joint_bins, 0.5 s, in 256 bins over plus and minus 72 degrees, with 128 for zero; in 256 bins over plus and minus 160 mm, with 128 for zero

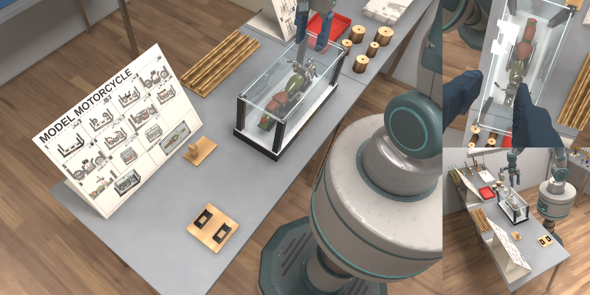R joints 25 12 126 0 43 65, 389 -170 1079, -2 1 -100, 100 0 -2, 45. Torso joints 267. Base. Camera 71 545 1706, 36 -42 -83, -78 -63 -2

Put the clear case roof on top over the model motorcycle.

128 125 128 128 132 128 127 128 128 128 128
